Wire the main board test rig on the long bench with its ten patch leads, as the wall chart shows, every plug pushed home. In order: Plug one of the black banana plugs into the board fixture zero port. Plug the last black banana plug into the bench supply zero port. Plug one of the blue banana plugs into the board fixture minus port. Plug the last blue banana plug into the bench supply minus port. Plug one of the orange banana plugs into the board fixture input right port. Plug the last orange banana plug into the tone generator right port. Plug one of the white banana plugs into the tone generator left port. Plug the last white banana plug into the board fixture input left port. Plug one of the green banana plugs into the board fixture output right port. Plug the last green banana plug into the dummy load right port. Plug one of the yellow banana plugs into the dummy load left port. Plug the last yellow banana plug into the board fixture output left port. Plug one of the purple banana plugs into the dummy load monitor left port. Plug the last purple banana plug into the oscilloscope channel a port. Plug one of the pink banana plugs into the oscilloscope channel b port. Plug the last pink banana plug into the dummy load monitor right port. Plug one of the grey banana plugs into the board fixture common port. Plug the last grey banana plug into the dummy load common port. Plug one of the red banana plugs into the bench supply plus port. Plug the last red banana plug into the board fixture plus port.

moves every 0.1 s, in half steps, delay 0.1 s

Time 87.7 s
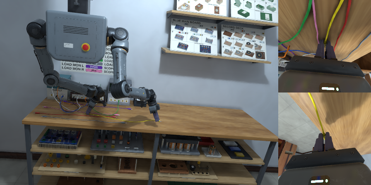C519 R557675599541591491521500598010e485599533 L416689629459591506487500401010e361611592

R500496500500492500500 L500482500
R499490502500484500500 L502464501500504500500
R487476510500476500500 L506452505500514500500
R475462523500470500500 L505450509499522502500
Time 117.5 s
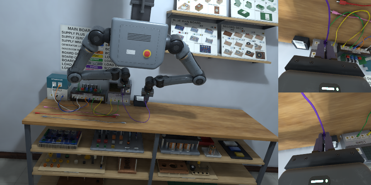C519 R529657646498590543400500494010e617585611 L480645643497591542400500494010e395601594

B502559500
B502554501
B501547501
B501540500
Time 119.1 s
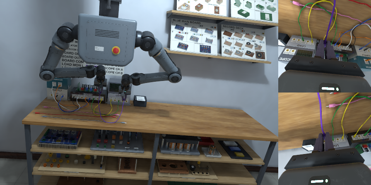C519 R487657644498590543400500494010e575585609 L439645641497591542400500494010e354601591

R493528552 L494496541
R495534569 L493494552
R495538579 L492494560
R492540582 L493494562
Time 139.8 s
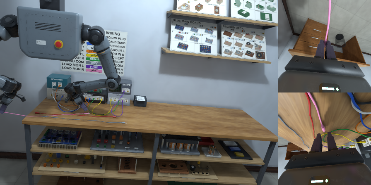C519 R414682629556581518470500595021e466606598 L282676570459591490523500403010e257578529

R500528500
R500520500
R500512500
R498504499
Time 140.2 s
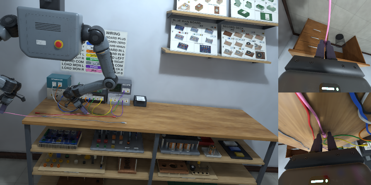C519 R414688629559578519470500595021e462607600 L282676570459591490523500403010e257578529

hold
R498502499500500500479
hold
hold
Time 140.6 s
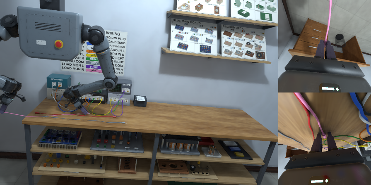C519 R414689629559578519470500595021e462607600 L282676570459591490523500403010e257578529

hold
hold
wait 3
R500486500 L499496502500508500500e495500506
R498470499500498503500 L500494503500514500500e485498519
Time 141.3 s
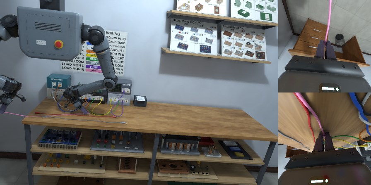C519 R414689628559578519470500595010e461607600 L282676570459591490523500403010e257578529

R497468500500494500500 L505490506500514500500
R497474500501490498500 L504484508500514500500
R493476502500490500500 L508482509501514498500
R494476501500490500500 L515484509500514497500e474510581
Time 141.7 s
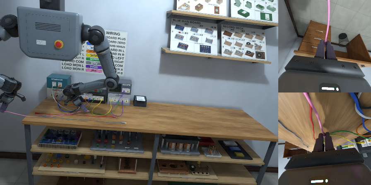C519 R413683628558579522466499594010e464606601 L282673572458591495512500401010e252578536

R496478499500490500500 L506486505499512502500e466510603
R498484503500492500500 L507488508500510500500e474504606
R496492505498494499500 L515492509498508499500e485502602
R499496502498494499500 L508494506499508502500e489496600
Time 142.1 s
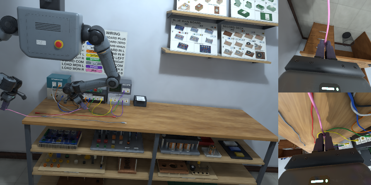C519 R412678629556579526459499591010e466605602 L285670573459591500503501400010e246579556

R499496502500494500500 L505492509499508502500e492492582
R499496502500494500500 L510494510497506500500e500494563
R500496503500494500500 L513494510497508500500e500494556
R500496503500494500500 L513494510500508500500e499492547
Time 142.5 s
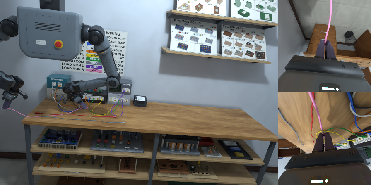C519 R412677629555579528455500589010e467605603 L287669575458591501497500400010e245578574

R498496503500494500500 L513494513500508500500e502492537
R499494502500494500500 L516494512500510500500e504494538
R499490504500486500500 L532488527500518500500e508492562
R497484510500476500500 L550482546500528500500e517492576
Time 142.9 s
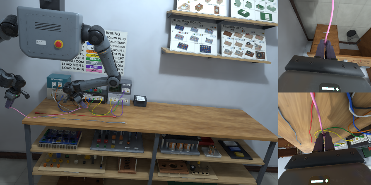C519 R412676630554579531451500587010e468604604 L289668578458591504490500400010e245576584

R498480516500472500500 L560478556500534500500e520494566
R499482512500472500500 L563478553498536499500e517500543
R497484508500472500500 L561478552498536499500e515504527
R494482511500474500500 L563478553500536500500e513508515
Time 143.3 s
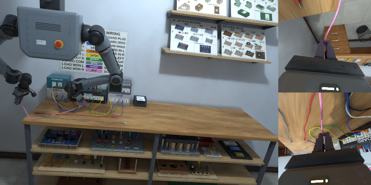C519 R411672632547579541434500575010e471600609 L302663589460591514467500406010e249575599

R496480512500474500500 L562480557500536500500e514514508
R497482510500472500500 L563480556500536500500e514518501
R495482509498472499500 L563480553500534500500e516520499
R495482509498472499500 L561480555500534500500
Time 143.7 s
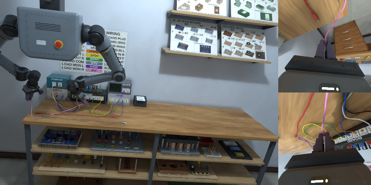C519 R410668634537578550420500560010e475595615 L315659601465591524442500419010e253578601

R495482509500472500500 L563480553498536499500
R496482512500474500500 L563480553501536498500
R494482511500474500500 L563480553501536498500
R493482510500472500500 L563480556500536500500
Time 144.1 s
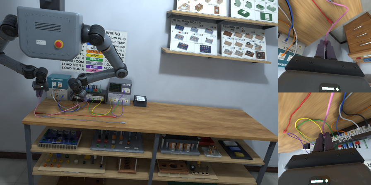C519 R409664637526578556409500542010e477590622 L329654613473591533422500437010e258582603

R495480509500472500500 L563480553500534500500
R495482509498472499500 L564480552501534498500
R495482509500472500500 L564478552501536498500
R494482508500472500500 L561480552500536500500
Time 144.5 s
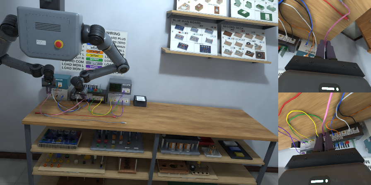C519 R408660638513578561402500521010e478582630 L343650624483591539408500460010e264588604

R494484508500474500500 L556482548500534500500
R495486506497476500500 L551484539500532500500
R495490504498480499500 L532488524500526500500
R497494500500486500500 L515494514501520498500
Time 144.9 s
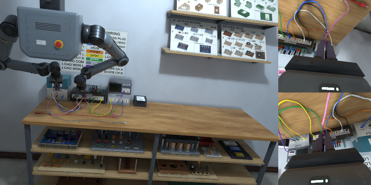C519 R407656640500579562400500501010e474570642 L356646634493591541401499485010e271595601

R498500499500494500500 L503498502
hold
hold
L500500500500500500500
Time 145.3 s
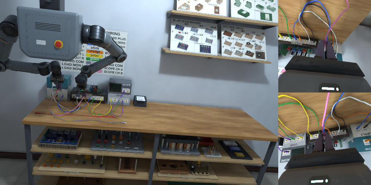C519 R406656640497579562400500494010e470566647 L358645636498591542400500494010e271596598

hold
B500497500
B500489500
B499478500
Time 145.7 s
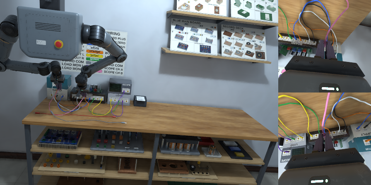C519 R406656640497579562400500494010e471566647 L358645636497591542400500494010e272596598

B499468500
B499459500
B499451501
B499444501
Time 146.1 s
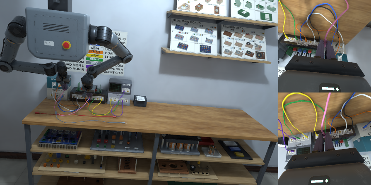C519 R420656641497579562400500494010e484566647 L371645637498591542400500494010e284596599

B499439500
B499436500
B499434501
B498434501
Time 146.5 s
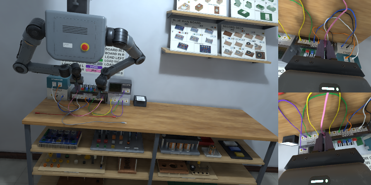C519 R446656643497579562400500494010e510566649 L397645638497591542400500494010e311596600

B498436500
B499440500
B499445501
B499452501
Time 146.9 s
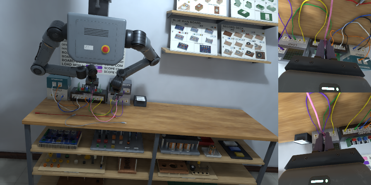C519 R475656644497579562400500494010e538566651 L426645640498591542400500494010e339596602

B499460500
B499469500
B500479500
B500490500
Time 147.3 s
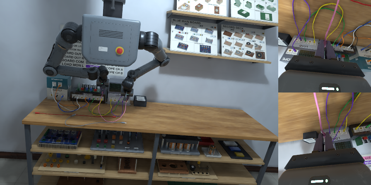C519 R493656646496579562400500494010e556566652 L445645641497591542400500493010e358596603

hold
hold
hold
hold
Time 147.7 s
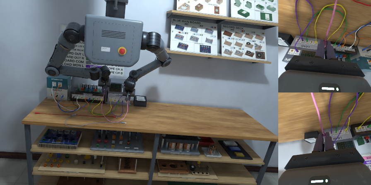C519 R495656646496579562400500494010e559566653 L446645641497591542400500493010e360596603

hold
hold
R500502503 L500500503
R507510518 L499498514
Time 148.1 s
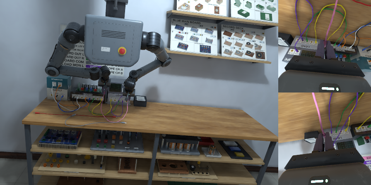C519 R495656646496579562400500494010e559566653 L446645642497591542400500493010e360596603

R512518534 L496496528
R514520541e465450536 L496494535
R515522539e474454528 L497496533
R518522536e476462522 L500498530
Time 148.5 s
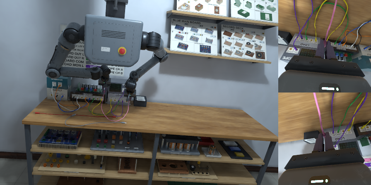C519 R498660653496578562400500494010e553559659 L446644648497591542400500493010e362598599

R515522537e505478506 L498496532
R516526548e553502480 L497494540
R527536563e563514470 L498496552
R526542575499500502500e541516476 L498496562
